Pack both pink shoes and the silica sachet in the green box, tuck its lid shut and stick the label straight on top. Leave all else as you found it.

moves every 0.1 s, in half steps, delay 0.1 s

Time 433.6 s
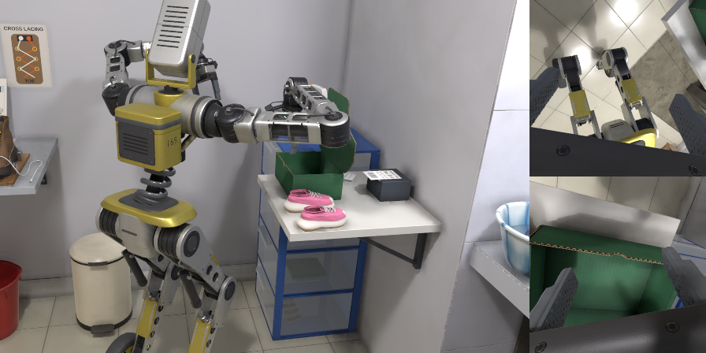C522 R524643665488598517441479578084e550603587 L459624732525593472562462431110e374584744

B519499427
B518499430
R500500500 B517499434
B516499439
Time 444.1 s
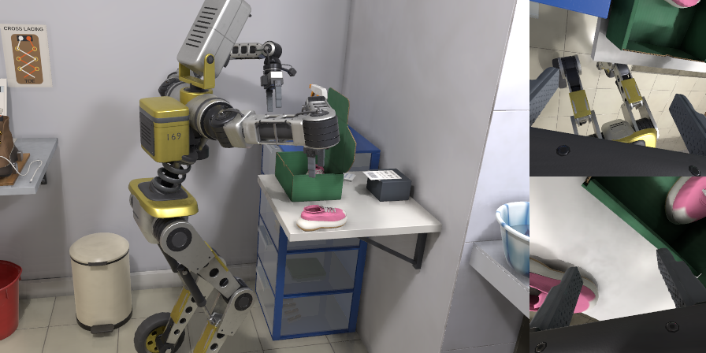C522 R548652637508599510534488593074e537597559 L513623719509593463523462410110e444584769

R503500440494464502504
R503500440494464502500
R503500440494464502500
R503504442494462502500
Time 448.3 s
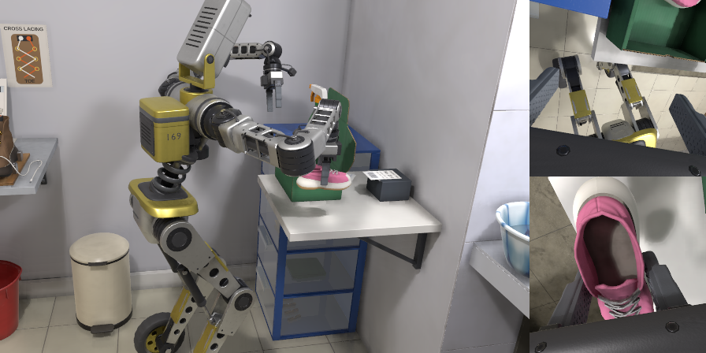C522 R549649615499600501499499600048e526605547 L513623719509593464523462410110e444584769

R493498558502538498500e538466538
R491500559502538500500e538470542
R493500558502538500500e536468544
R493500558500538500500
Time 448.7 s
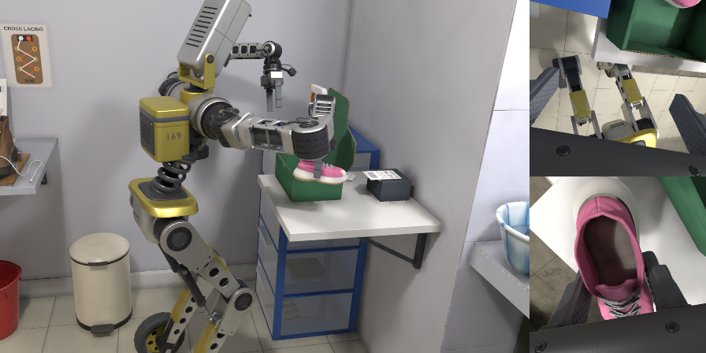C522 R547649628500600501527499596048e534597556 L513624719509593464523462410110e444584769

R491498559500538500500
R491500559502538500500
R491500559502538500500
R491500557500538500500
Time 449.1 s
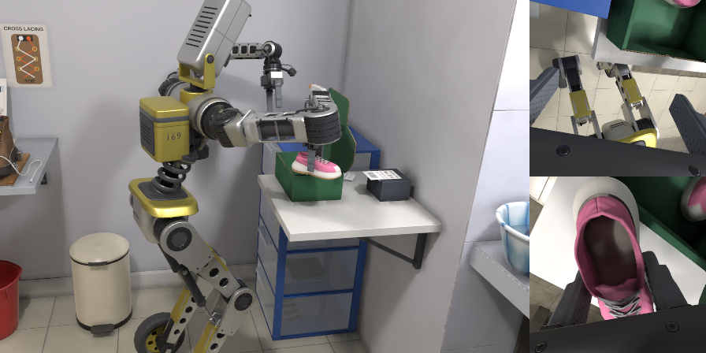C522 R545649641501600501554499584048e542591568 L513623719509593464523462410110e444584769

R491500559500536500500
R491498559502536500500
R491500561502538500500
R489502563500538500500e515476567
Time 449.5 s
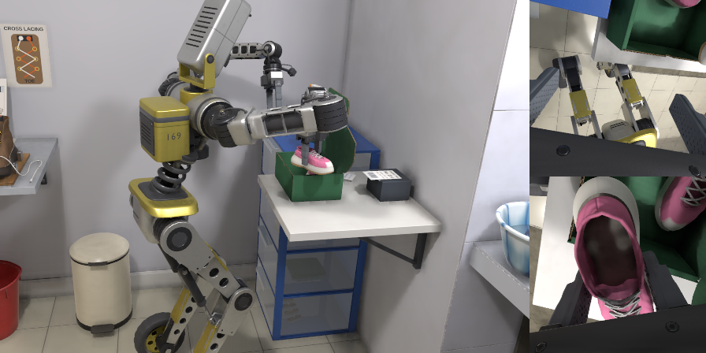C522 R543649654501600501575499566048e547587581 L513623719509593464523463410110e444584769

R487502567500538500500e512474574
R485502569500538498500
R485504569500538500500
R485504569502536500500
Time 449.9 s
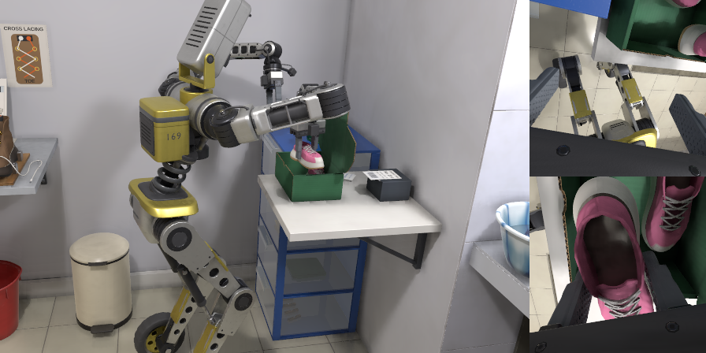C522 R540650669501600500591499542048e549583598 L513623719509593464523462410110e444584769

R485504563502532500500
R488504549500526500500
R494502530500516500500
R497500512
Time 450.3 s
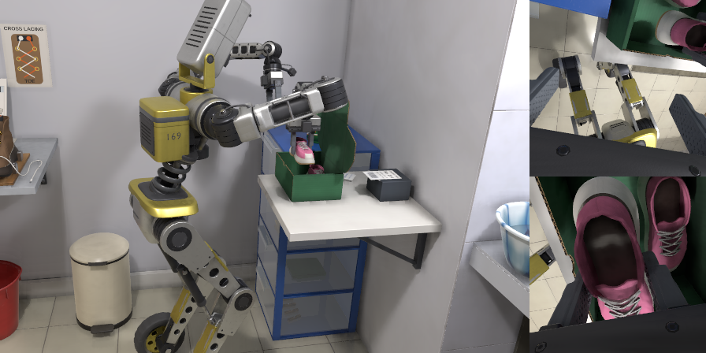C522 R537651679501600500597499523048e549582610 L513623719509593464523462410110e444584769

R500500502502502500500
R500500500
hold
R500514500
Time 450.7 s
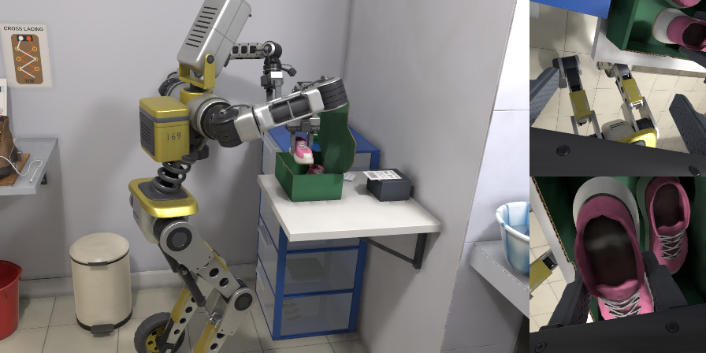C522 R537651680501600501598499522048e549582610 L513623719509593464523462410110e444584769

R500540500
R500566500
R500580500e509530516
R500580498
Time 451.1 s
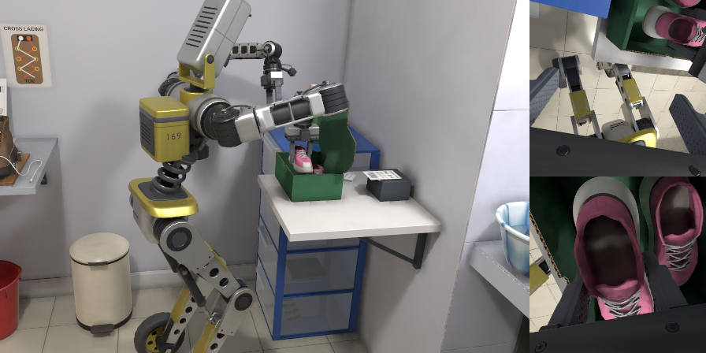C522 R537664680501600500597499522048e551588612 L513623719509593464523462410110e444584769

R500570498
R500554500
R500538500
R500524500500500498511
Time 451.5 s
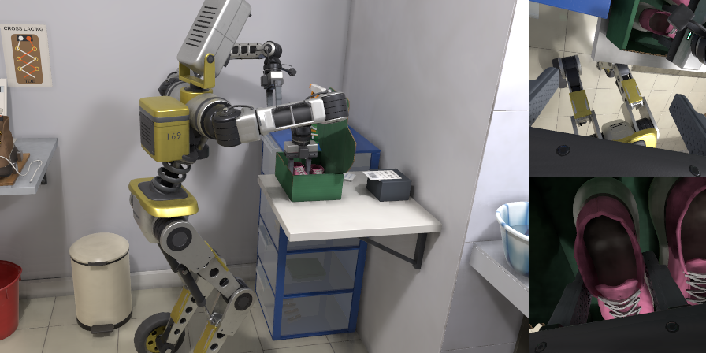C522 R537677680501600500597499522048e552594614 L513624719509593464523462410110e444584769

hold
R500502500500500500500
hold
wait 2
R500470500 L506498500500490502495
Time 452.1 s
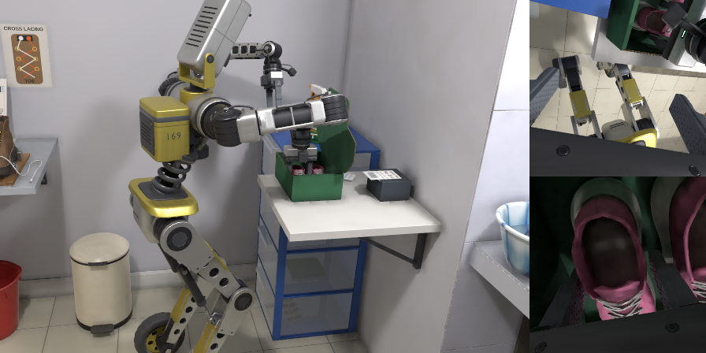C522 R537678680502600500597498522059e552595615 L513623719509593464523462410110e444584769

R500440498 L514496501502480506486
R500418492500494500500 L522494501502474508500
R505410482500490500500 L526494501502468508477
R518416459502494500500e489460436 L526492501503466510500
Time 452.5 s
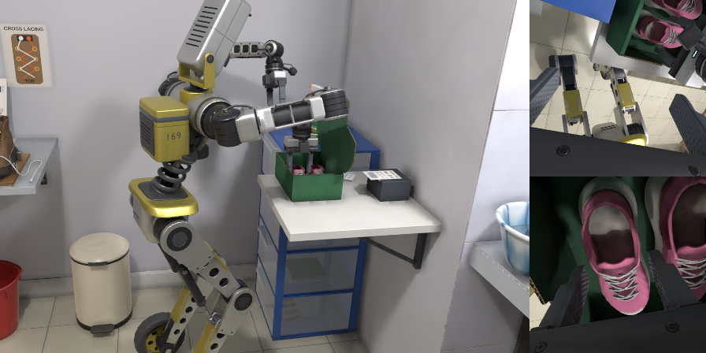C522 R537664678502600501597498525059e551587609 L517623719510594466538465415110e447582767

R529436436506502502500e489476406 L526492501503464510468
R540464418510512501500e488500386 L526492499505464510500
R547488407512522499500e482518377 L526492499505464510491
R549500403512526499500e472528375 L528492501503464510500
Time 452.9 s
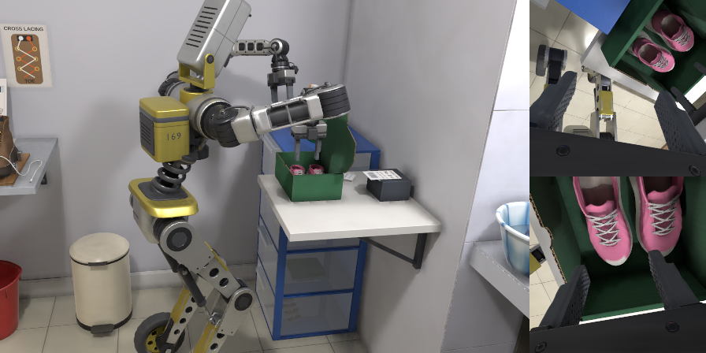C522 R545652664502600507598497521059e548586585 L523621719512595472562471428069e451577763

R549500405514528501500e460536380 L526494503503466510491
R549498405514528501500e452544390 L526494501503466510500
R549498403512528499500e445546399 L526492501505464510491
R551498403512528499500 L526492501504464508500
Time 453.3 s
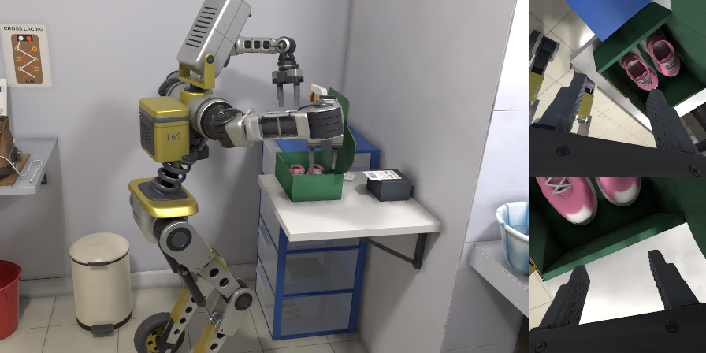C522 R556652643504598517600496499059e537595560 L528619720511597477582478447051e457574759

R553498405512528499500 L524492501502464508491
R557498409512528499500 L526492503503464510500
R564498421512528499504 L528492503505466510492
R580498458512524501500 L528494503505466510500e526484467
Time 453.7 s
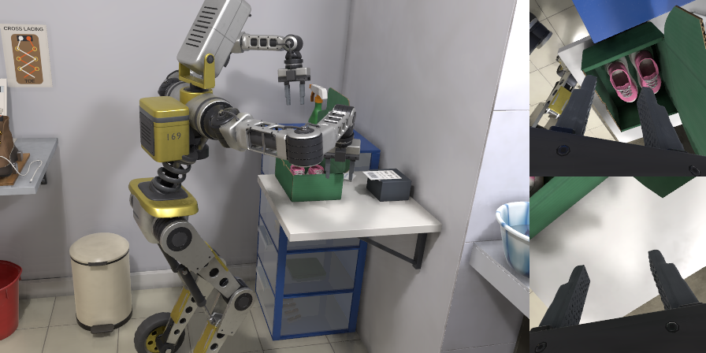C522 R568652622509596526597497478059e525605546 L534617720510598482594485471034e462571753

R594498501510520501506 L530496504503464510494e528486467
R596498539506516500500 L538498506503464510500
R587496558504510498500 L545500510503466510500
R567496557502506498500e551464563 L555502515503466510500
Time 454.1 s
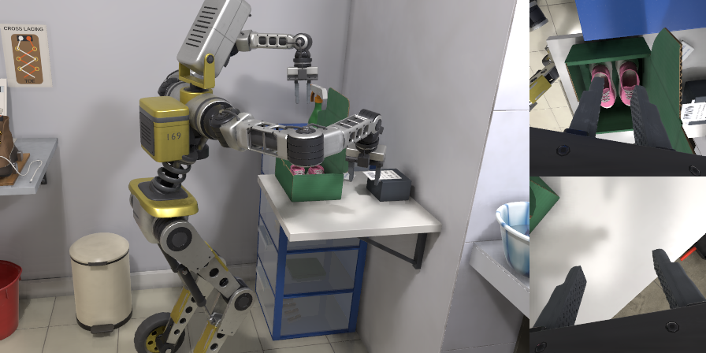C522 R587651624512595531593500464067e534600555 L542617721506599486600494497028e470570745

R548498546502504498500 L563504521504466508500
R527498527 L561506521504472506500
R508500510502502500503 L549506518502480504497
L527504511502490502497
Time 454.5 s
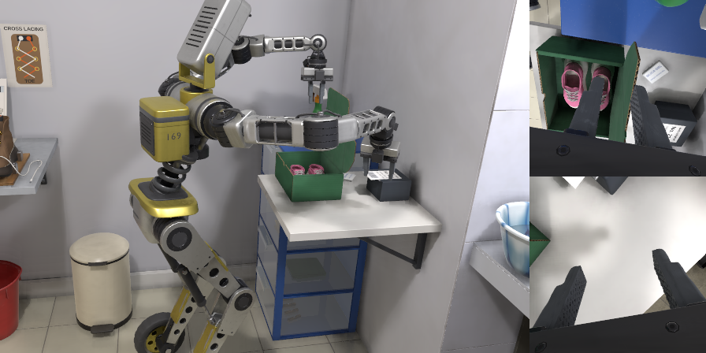C522 R596651632513594531592500462067e539596562 L554617725503599489598500519028e483576733

R498500500500500500500
hold
L500500500500500500500
R500500500
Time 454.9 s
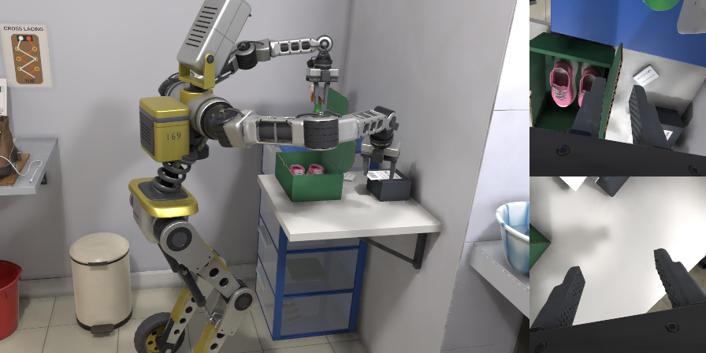C522 R596651632513594532592500462070e539596562 L556618726502599490597500522025e484577731

hold
hold
L500516498
L502532496
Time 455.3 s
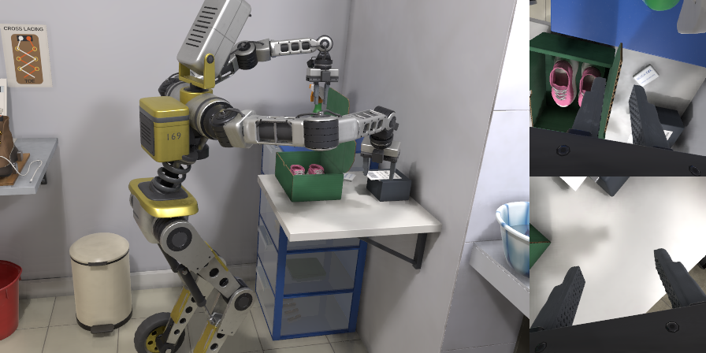C522 R596651632513594532592500462070e539596562 L556619726502599490598500522025e484577732

L502540496
L500536496
L500530496
L502520498
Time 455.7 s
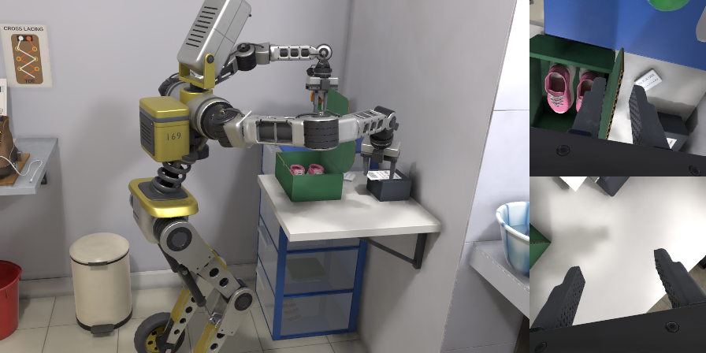C522 R596651632513594532592500462070e539596562 L557627725502599490597500522025e484579735

L500510500
hold
hold
L500500500500500500475
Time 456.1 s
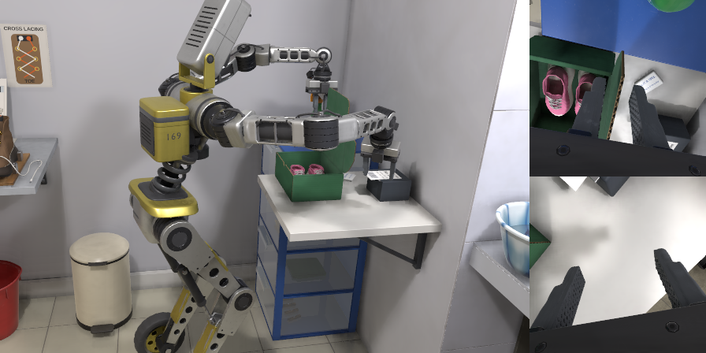C522 R596651632513594532592500462070e539596562 L557628725502599490597500522025e484580735

hold
hold
hold
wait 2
L492500498502500492500
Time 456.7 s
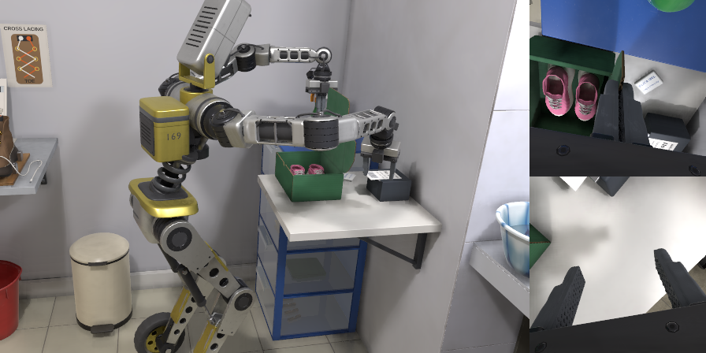C522 R596651632513594532592500462070e539596562 L557628725502599490597500522002e484580735

L484500497505502482500
L474502495507504472500e435458555
R500500504 L468504494508504468500e425456554
R497500524 L466508492508504466500
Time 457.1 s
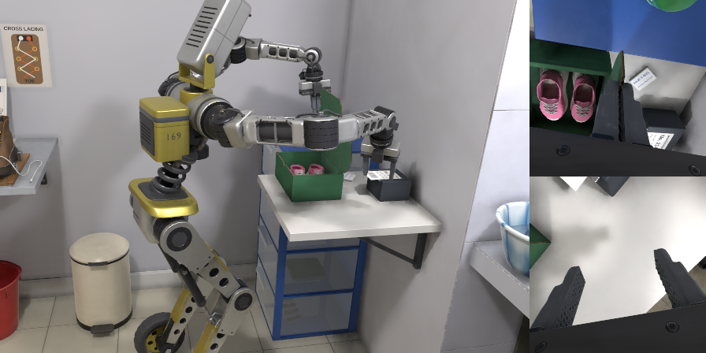C522 R596651632513594532592500462070e539596563 L551629724521598495596481520002e471572746

R493500550 L466510494508504466500
R490500575 L466514494510504465500
R486500589 L468516494510504465500
R487500597 L468518494510504465500
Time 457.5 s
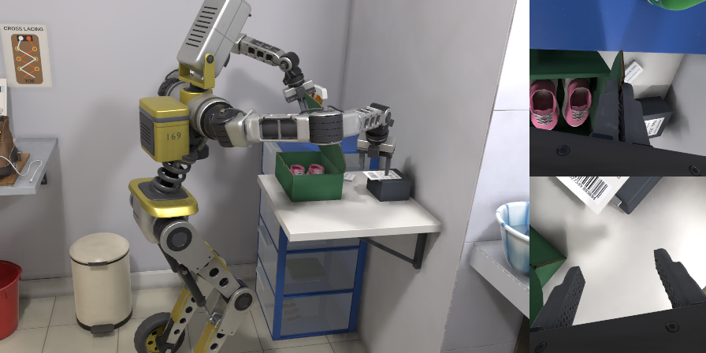C522 R594651647513594531592500462070e544594572 L544631722546589500588454515002e456566754

R487502599 L470522496510504465500e455488514
R487500599 L470524496512504467500e465506522
R485498599e520482579 L472526493512504467500e476528531
R485500599e516484581 L474526495512504467500e486546539
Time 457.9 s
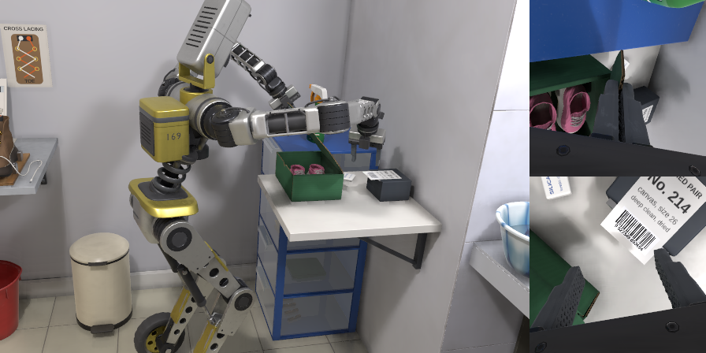C522 R591651669513594531592500462070e550591588 L537635720568573505573432509002e448567759

R487500597 L478526495510504469500
R487500597 L484520495509504474500
R485502597 L490516497507502480500e501548524
R487518593 L496508498503502490500e501532514
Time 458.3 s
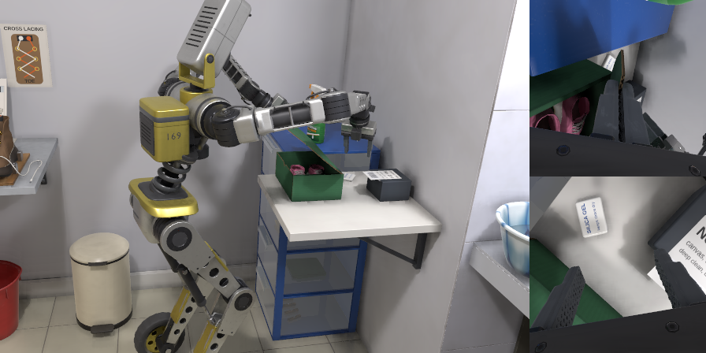C522 R587651690513594531592500462070e551590607 L533640719581558509558418503002e447578765

R488538581
R493562550 L502500500
R497580522
R500574504
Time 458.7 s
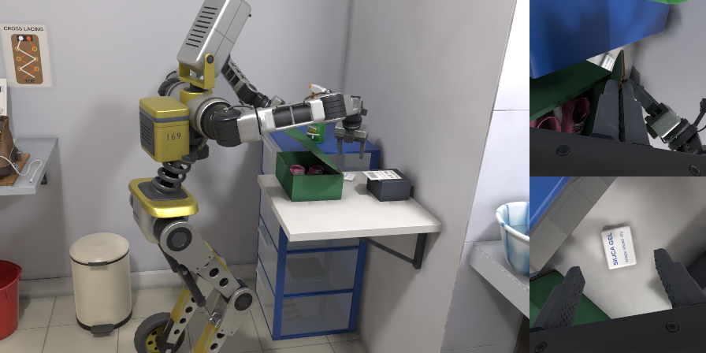C522 R585664702513594531592500462070e551597620 L533640719582557508557418502002e447579766

R500554500
R500528500
R500510500
hold
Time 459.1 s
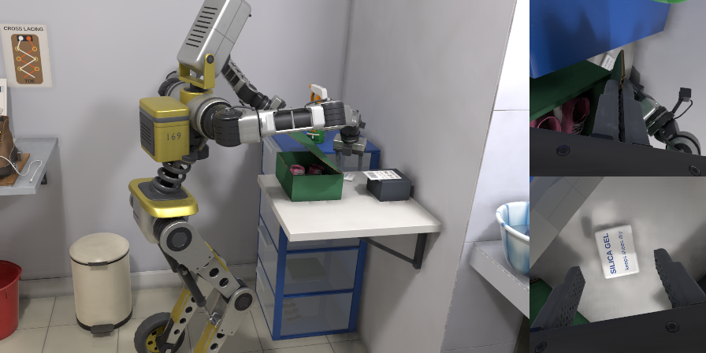C522 R585671702513594532592500462070e552601620 L533640719582557508557418502002e447579766

hold
R502516504500500500497
R505530510
R505538512
R505536512
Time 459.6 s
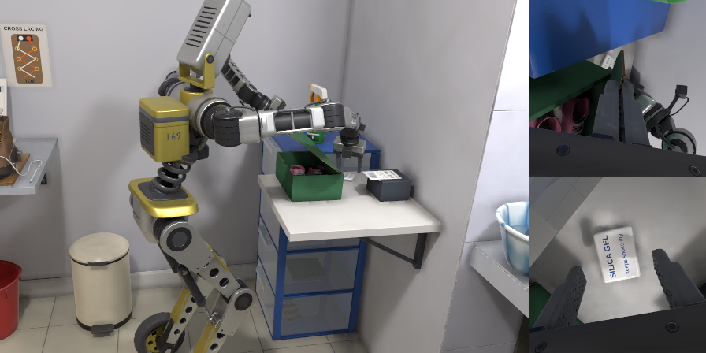C522 R586675703513594531592500461067e552604623 L533640719582557508557418502002e447579766

R503528510
R502518506
R502510502
hold
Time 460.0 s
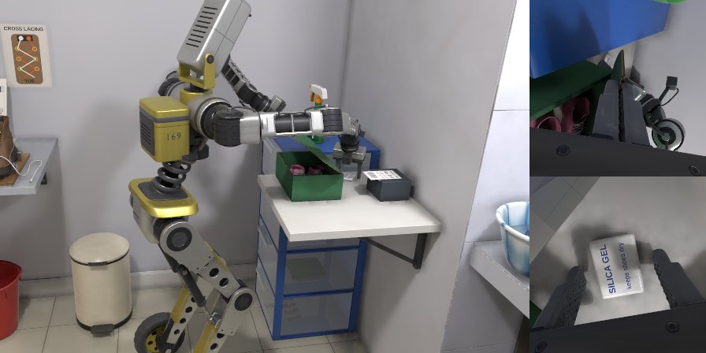C522 R586681705513594531592500462067e551607625 L533640719582557508557418502002e447579766

hold
hold
R500498500500500500469
hold
R500500500
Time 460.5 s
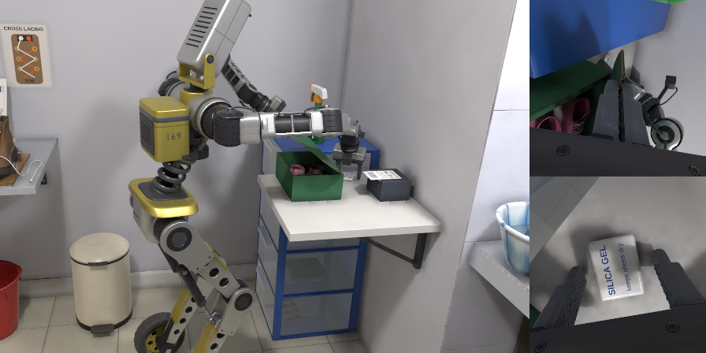C522 R587681705513594532592500462067e551607625 L533640719582557508557418502002e447579766

hold
hold
hold
hold
hold
